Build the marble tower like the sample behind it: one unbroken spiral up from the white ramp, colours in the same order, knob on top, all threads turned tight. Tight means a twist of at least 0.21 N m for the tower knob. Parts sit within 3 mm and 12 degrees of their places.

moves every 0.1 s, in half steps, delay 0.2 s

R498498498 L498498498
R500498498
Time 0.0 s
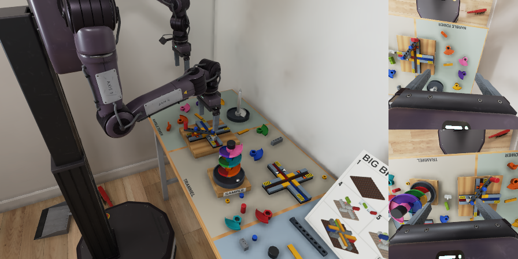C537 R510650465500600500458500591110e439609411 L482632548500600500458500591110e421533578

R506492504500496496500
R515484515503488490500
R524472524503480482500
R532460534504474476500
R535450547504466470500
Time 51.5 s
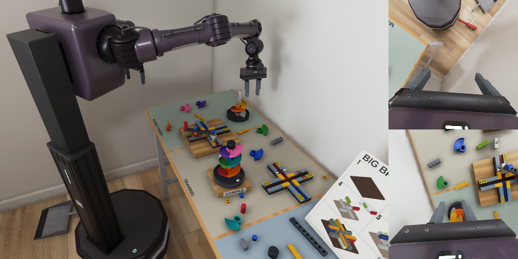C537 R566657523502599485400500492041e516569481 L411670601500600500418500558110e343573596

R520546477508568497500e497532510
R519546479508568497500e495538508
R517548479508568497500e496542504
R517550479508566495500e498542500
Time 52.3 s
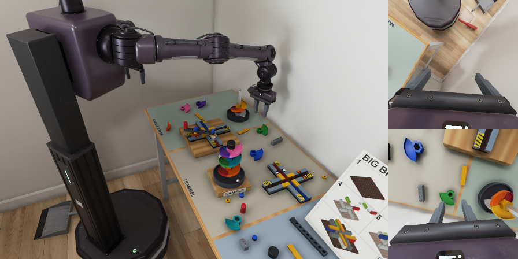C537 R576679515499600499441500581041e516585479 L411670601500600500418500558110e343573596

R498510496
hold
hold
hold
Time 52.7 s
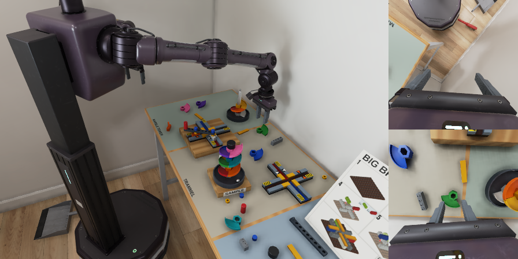C537 R577683514500600500451500587041e515588480 L411671601500600500418500558110e343573596

hold
R492506497
R492520497
R492536497e477534539
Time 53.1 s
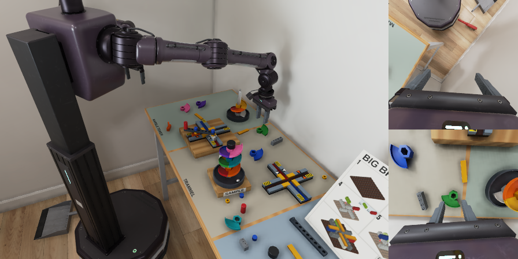C537 R577684514500600500451500587041e515588480 L411670601500600500418500558110e343573596

R490544495e473542538
R490542495e478538527
R492536497e485528515
R494526498e489518507
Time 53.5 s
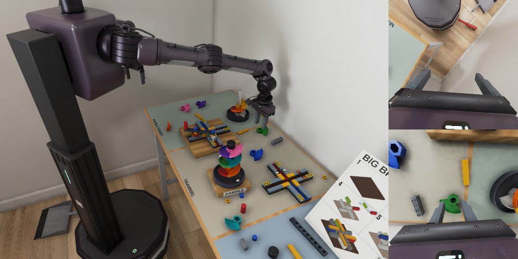C537 R577693514500600500451500587041e511596486 L411671601500600500418500558110e343573596

R494516496e493514508
R494506496e496510504
Re498504504
hold
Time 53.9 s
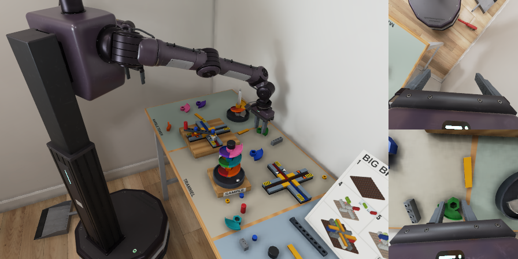C537 R577698514500600500451500587041e509598487 L411671601500600500418500558110e343573596

R492496497500500500483
hold
hold
hold
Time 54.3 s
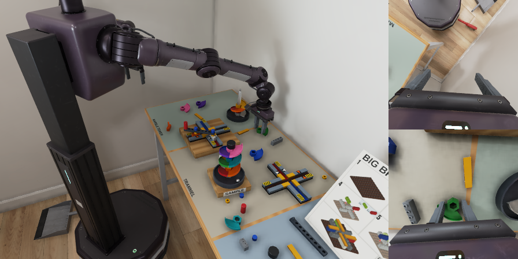C537 R577698514500600500451500587041e509598487 L411671601500600500418500558110e343573596

hold
hold
hold
R494496496500500500495
hold
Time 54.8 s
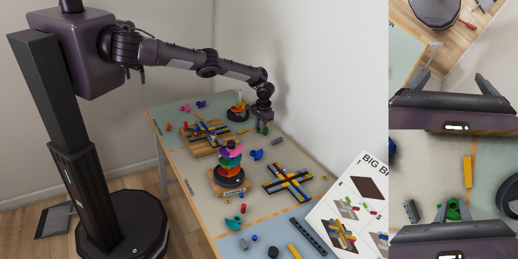C537 R577698514500600500451500587028e509598487 L411671601500600500418500558110e343573596

hold
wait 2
R494478498
R492458497
R492426497e535438462
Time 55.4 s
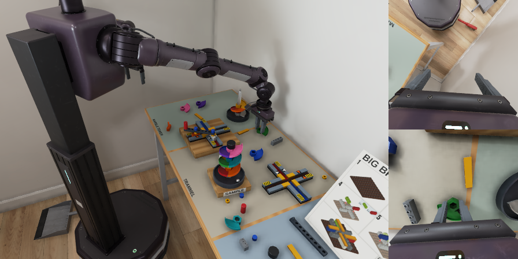C537 R577698514500600500451500587028e510597487 L411671601500600500418500558110e343573596

R490400499500494500500e542420445
R483392507500478500500
R479400515498462500500
R476416526498450502500
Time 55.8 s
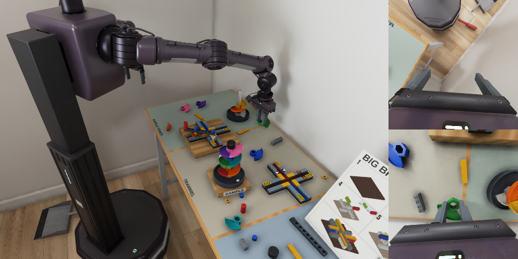C537 R577681514501600500447500585028e518581474 L411670601500600500418500558110e343573596

R474432534500442502500
R473446536500436500500
R474452534500434500500
R472458534500434500500
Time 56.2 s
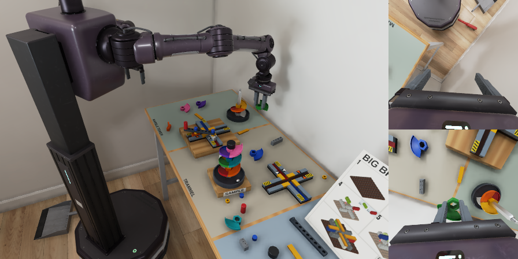C537 R572664521500600500418500557028e518571473 L411671601500600500418500558110e343573596

R474464534500432500500e490470529
R473470536500432500500
R473472538500432500500
R473476536500430500500
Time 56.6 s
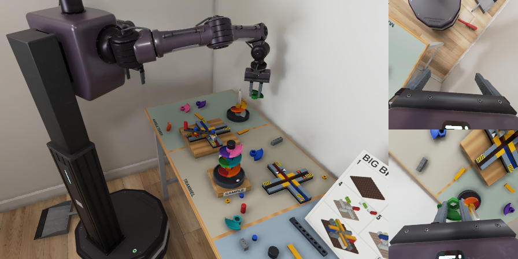C537 R567655529500600500400500509028e517564477 L411670601500600500418500558110e343573596

R473478536500430500500
R473484536500430500500
R473486536500430498500
R473490536500430500500
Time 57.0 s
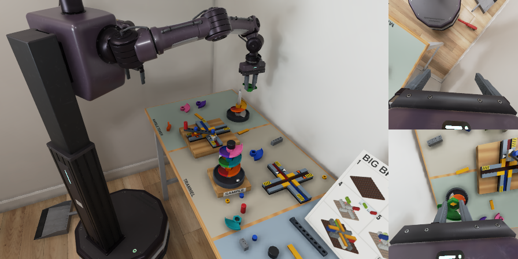C537 R562650538500600500410500457028e514560483 L411671601500600500418500558110e343573596

R473496536500430500500
R475506536500432500500e483512539
R478512531500438500500e485520537
R485520519500458500500e490522527
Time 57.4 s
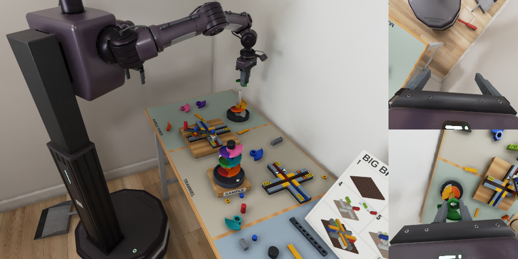C537 R557649546500600500445500416028e511559489 L411671601500600500418500558110e343573596

R489522509502478500500e492526522
R494514502502490500500
hold
hold
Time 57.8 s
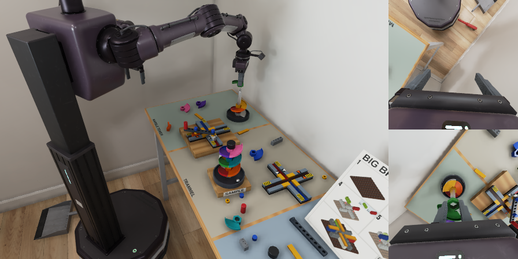C537 R554654551500600500470500404028e511563492 L411671601500600500418500558110e343573596

hold
hold
hold
hold
R494498496
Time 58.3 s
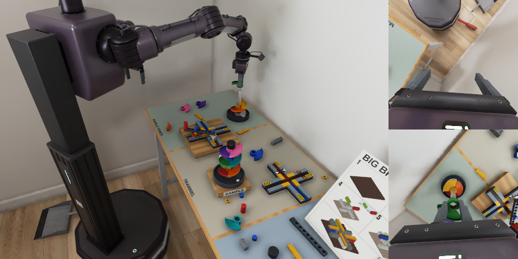C537 R554654551500600500471500404028e511563492 L411671601500600500418500558110e343573596

hold
hold
hold
R500508496498498500500
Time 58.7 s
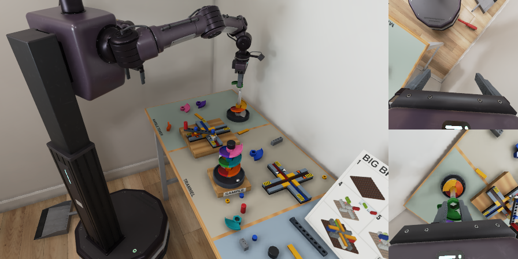C537 R554654551500600500471500404028e511563491 L411671601500600500418500558110e343573596

R502518496
R500524496500498498500
R498528496
R498532496500500500500e495536518
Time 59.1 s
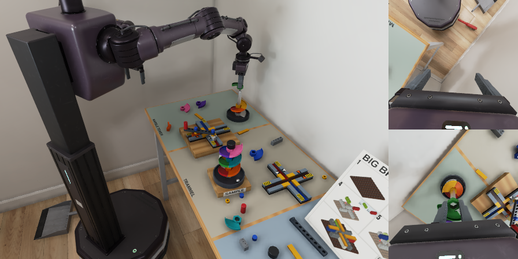C537 R555658551500600499472500404028e511565493 L411671601500600500418500558110e343573596

R496536496
R496548496
R496558498
R496558496e484554525
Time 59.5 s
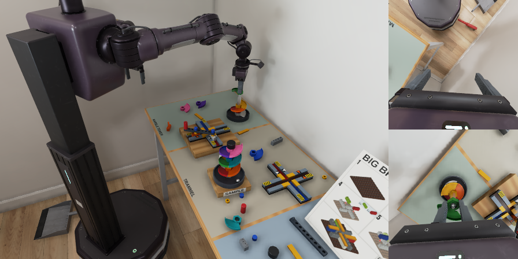C537 R555666550500600499472500404028e510571494 L411671601500600500418500558110e343573596

R496550496
R496536496
R496520496500500500512
R496508496
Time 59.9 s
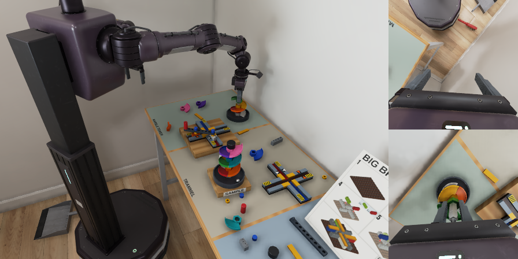C537 R555678551500600499472499404028e508580497 L411671601500600500418500558110e343573596

hold
hold
hold
hold
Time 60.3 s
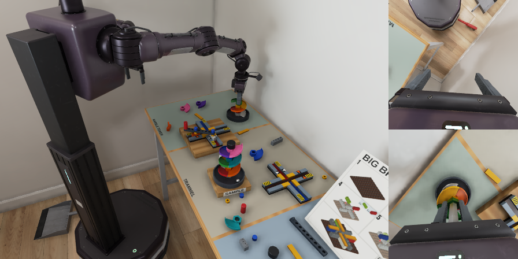C537 R555679551500600499472499404036e507581498 L411671601500600500418500558110e343573596

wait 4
R494496494
hold
hold
hold
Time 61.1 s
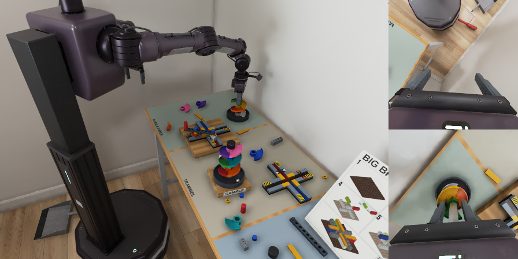C537 R555679550500600499472499404040e508581498 L411671601500600500418500558110e343573596

hold
R494492496 L498492498
R494480496e496486506 L498480498e506484500
R496466496e493472508 L498466498e508470503
R496454496e493466508 L498456498e506462502
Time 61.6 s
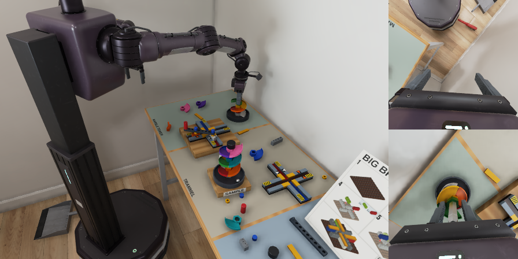C537 R555677550500600499472499404040e508579497 L411669601500600500418500558110e343571596

R494456496e493470508 L498458498e506466500
R496462496e491472509 L498462498e508466503
R496466494e491476509 L498468498e506468500
R496462496e493474510 L500464498e506468500
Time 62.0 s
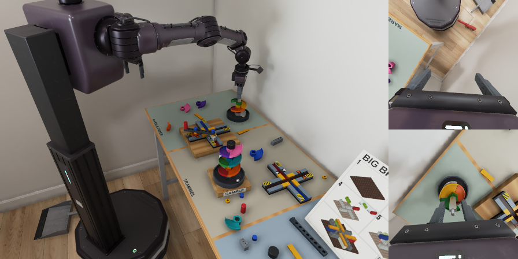C537 R555668550500600499472499404040e508570497 L411660601500600500418500558110e342563596

R496466496e491476509 L498466498e508468503
R496470496e491478511 L498470498e506472500
R496470496e491476511 L498470498e508474503
R496468496e491478511 L498470500e506472500
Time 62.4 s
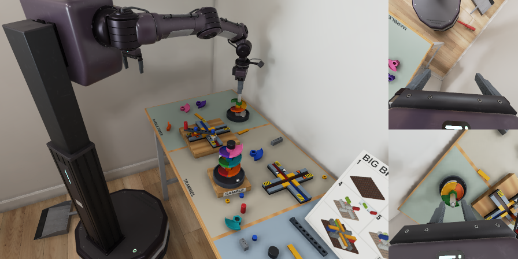C537 R555661550500600499472499404040e509563497 L411652601500600500418500558110e342556596

R496466498e491478511 L498468498e508470503
R494470496e491478511 L498470498e508474503
R494466496e491476509 L498468498e508470501
R496466494e493476510 L498468498e508468501
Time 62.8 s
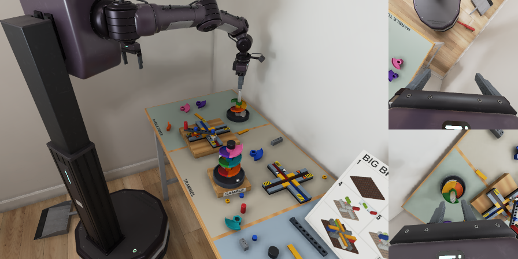C537 R555654550500600499472499404040e508556497 L411646601500600500418500558110e342549596

R496470494e493478510 L500468498e508474503
R496470496e491480511 L498470498e506474500
R496470496e491482511 L498472498e506474500
R496470496e491480511 L498472498e506474500
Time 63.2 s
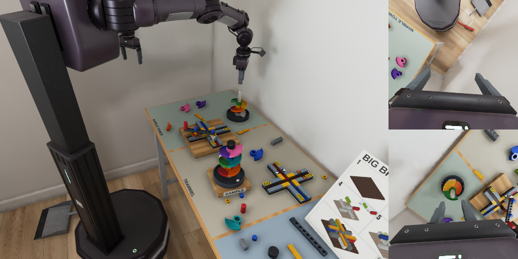C537 R555648550500600499472499404040e509550497 L411639601500600500418500558110e342542596

R496472494e491480511 L498472498e508474501
R494478496e489486513 L498480498e510476501
Re487498515 Le510486501
hold
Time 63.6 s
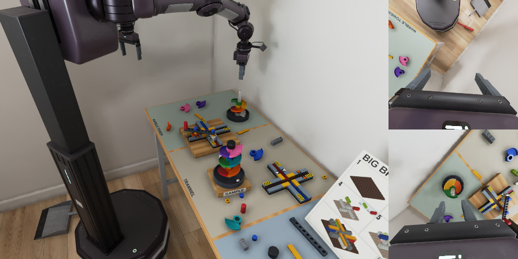C537 R555642550500600499472499404040e508544497 L411634601500600500418500558110e343536596

L498498500
hold
R496496496
R501494490
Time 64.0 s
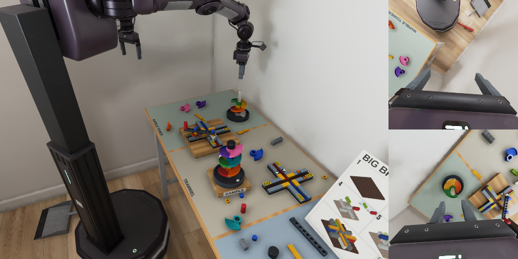C537 R555642550500600499472499404040e508544497 L411634601500600500418500558110e343536596

R510488479502504498500
R523486461502510498500
R540494437502520500500
R552506415500526500500
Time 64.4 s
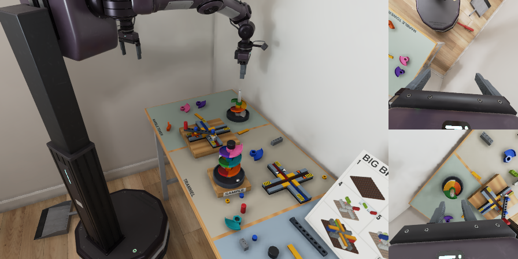C537 R558641547501600500469500405040e511542493 L411634601500600500418500558110e343536596

R551512399500528500500
R546512393500530500500
R540512390500532500500
R532514390500532500500
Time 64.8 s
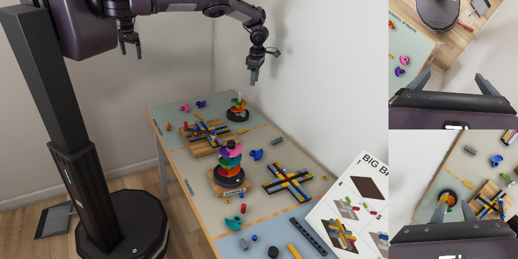C537 R570643526501600500449500414040e516543480 L411634601500600500418500558110e343536596

R524514387500534500500
R518514387502534500500
R512516387500532500500
R504516386500532500500
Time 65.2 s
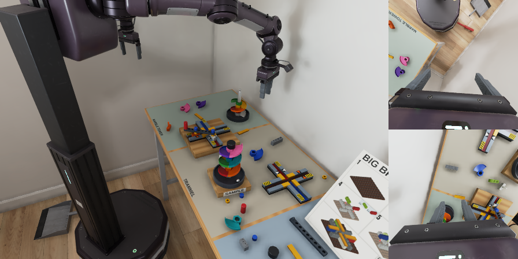C537 R576647502501600501429501430040e520544462 L411634601500600500418500558110e343536596

R496516387500532500500e499498430
R492518387500532500500e491496431
R486518389500532500500e489498433
R480518388500532500500
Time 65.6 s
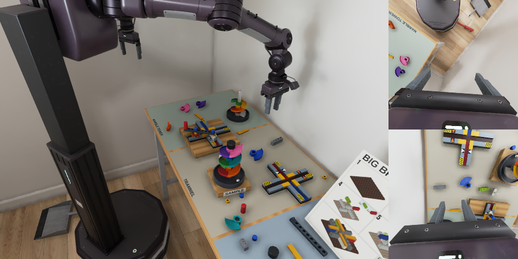C537 R577651477500600500414501450040e519544445 L411634601500600500418500558110e343536596

R476518390500532500500
R470520390500530500500
R464522389500530500500
R459522391500530500500
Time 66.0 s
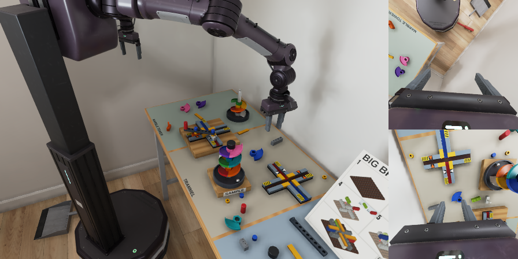C537 R572656452500600500404500472040e514543428 L411634601500600500418500558110e343536596

R455522395500530500500
R451524396500528500500
R447526398500528500500
R443526398500526500500
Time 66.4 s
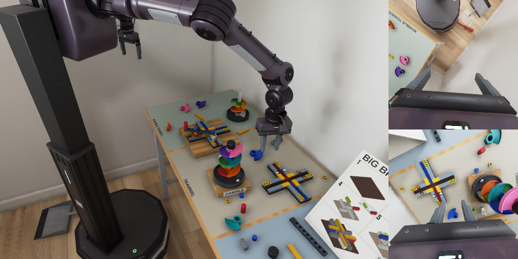C537 R562662428500600500400500495040e508540416 L411634601500600500418500558110e343536596

R439528402502526500500
R437532403502526498500
R432534407500524498500
R432538411500522500500
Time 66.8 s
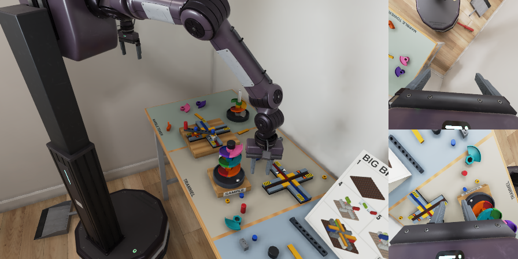C537 R550669406500600501401500515040e504537410 L411634601500600500418500558110e343536596

R435546419500522500500
R442548436500518500500
R461542461500510500500e512548527
R479532483500504498500e501540510
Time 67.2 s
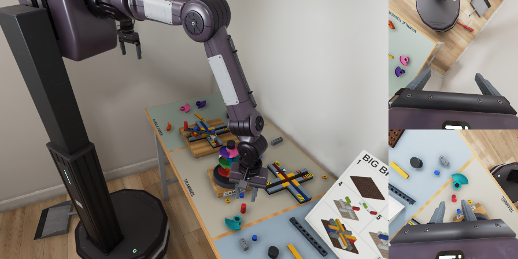C537 R535679388500600500405500531040e506542414 L411634601500600500418500558110e343536596

R488516493500502498500
hold
hold
R498498498500500500500
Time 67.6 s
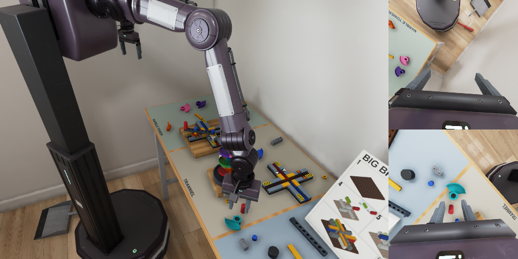C537 R533684386501600500406500533040e507547415 L411634601500600500418500558110e343536596

R498498498
hold
hold
hold
R500498502
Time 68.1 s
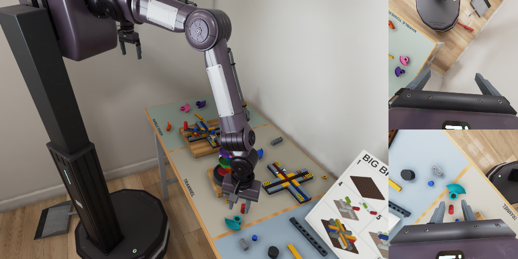C537 R533684386500600500406500533040e507547415 L411634601500600500418500558110e343536596

hold
hold
R498500500
R498508500
R498518500
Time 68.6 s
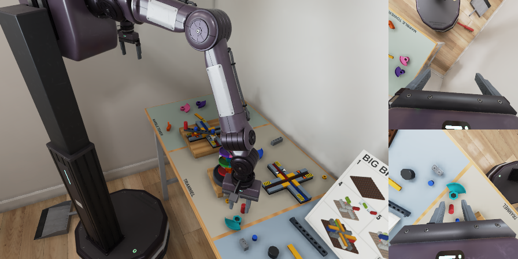C537 R533684386500600500406500533040e507548415 L411634601500600500418500558110e343536596

R498534500500502500500
R498546500
R496546500
R498536500
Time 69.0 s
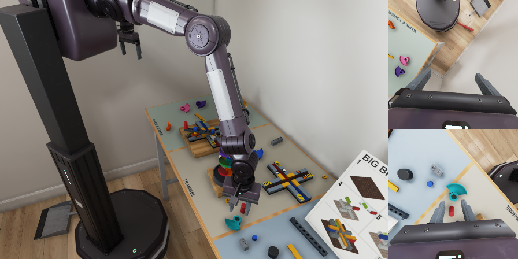C537 R533690387500600500406500534040e506557418 L411634601500600500418500558110e343536596

R498526500
R496518500
R498508500
hold
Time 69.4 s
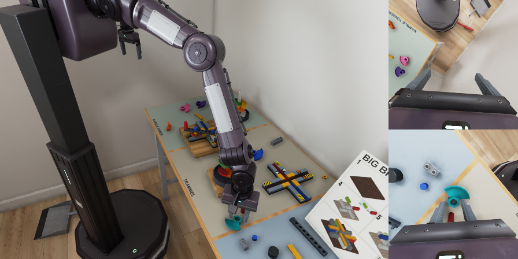C537 R533698387500600500406500534040e504565420 L411634601500600500418500558110e343536596

hold
R498498500500500500484
hold
hold
hold
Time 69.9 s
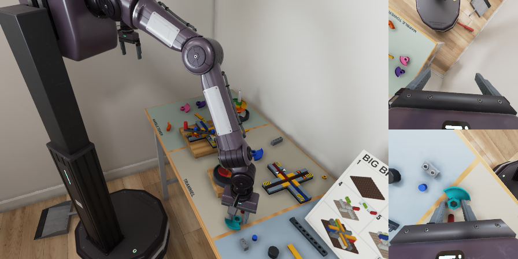C537 R533698387500600500406500534040e503565420 L411634601500600500418500558110e343536596

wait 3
R498498500500500500495
hold
hold
R496482500
R498460500
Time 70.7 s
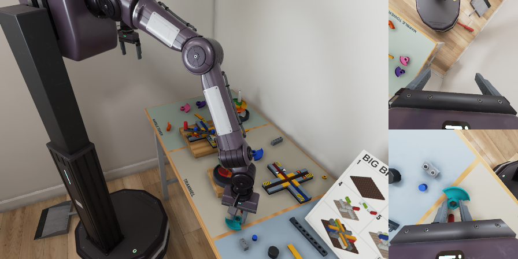C537 R533698387500600500406500534028e503565420 L411634601500600500418500558110e343536596

R500438498
R504424506
R522426528500498500500
R542438553500496500500
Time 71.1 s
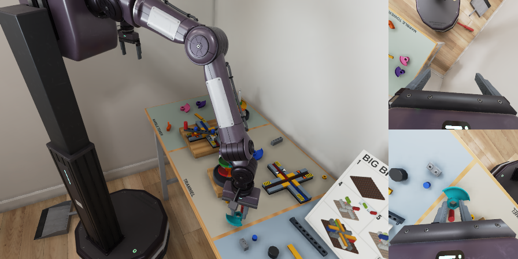C537 R534688387500600500406500534028e507550416 L411634601500600500418500558110e343536596

R555446574500494502500
R564448587500492502500
R566448593500490500500
R562450592500490500500
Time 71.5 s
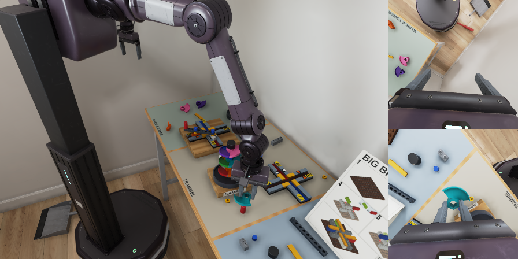C537 R544675400500600500405500530028e506539413 L411634601500600500418500558110e343536596

R555452596500492500500
R553454600500492500500
R551454602498490500500
R545454603498490500500
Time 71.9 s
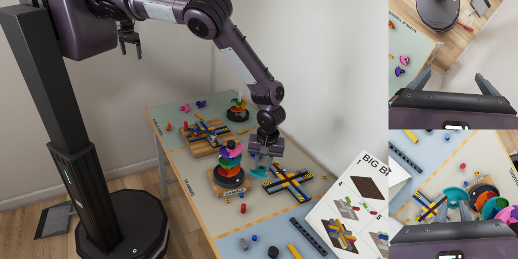C537 R558664421500600501403500523028e507539414 L411634601500600500418500558110e343536596

R541454607500490500500
R537456607500490500500
R531456608500490500500
R526454610500488500500
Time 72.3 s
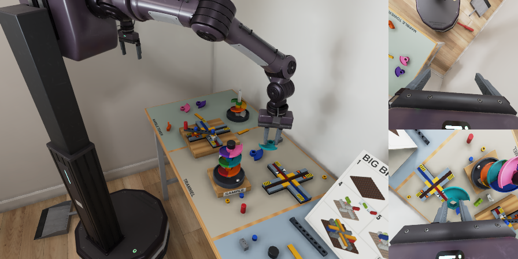C537 R569654445500600500401500516028e511544422 L411634601500600500418500558110e343536596

R522454612500488500500
R516456613500488500500e528508586
R510456615500488500500
R506452617500490498500
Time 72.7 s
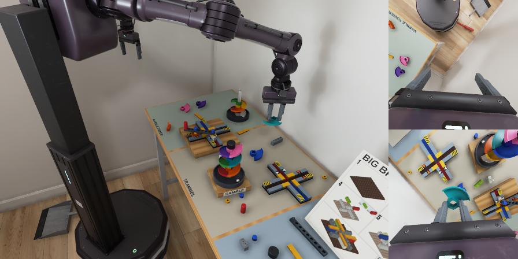C537 R576645469500600500400500507028e517547437 L411634601500600500418500558110e343536596

R496456614498490500500
R488458613500488500500e509490601
R480458615500486500500e501472600
R474456614500488500500e493462602
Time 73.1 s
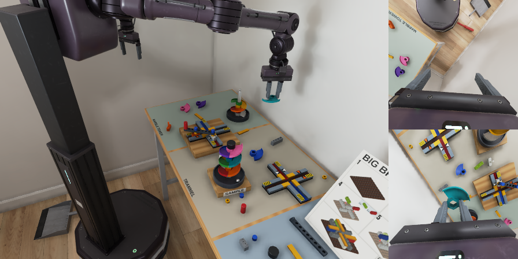C537 R577635495500600500400500498028e520546456 L411634601500600500418500558110e343536596

R468456612500488498500e489462597
R462458610500488498500e479468595
R452460607500488500500e475474595
R445462602500488500500e470480588
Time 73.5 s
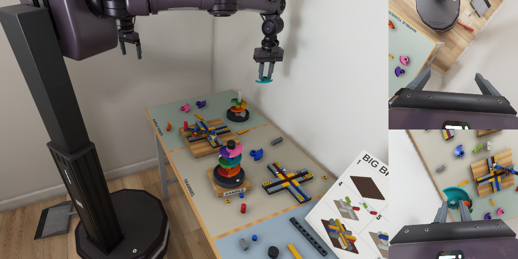C537 R572626521500600500401500488028e518537475 L411634601500600500418500558110e343535596

R439466596500490500500e468484580
R436474584500492500500e469488570
R448486559500492500500e476498552
R464494534e479502537
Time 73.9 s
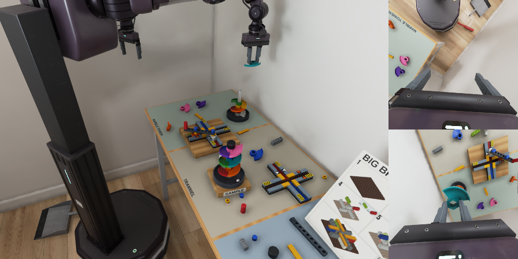C537 R561619544500600499402500480028e512532490 L411634601500600500418500558110e343536596

R481502511
hold
R496500494
hold
